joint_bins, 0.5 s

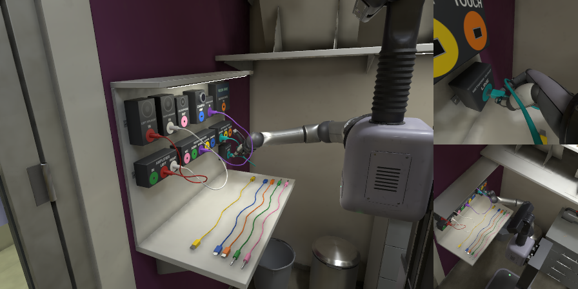R joints 54 69 116 91 22 67 -32, 594 -441 107, 75 -1 -66, -7 -100 -6, 3, tips 11 28 105, 14 50 106, 6 38 54, -8 36 48. Torso joints 803. Base. Camera 143 675 534, 42 -86 -30, -90 -43 -4

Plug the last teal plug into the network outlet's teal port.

133 117 128 117 128 135 130 0 129 139 122 130 118 121 128 128 128 128 128 128 128 128 128 128
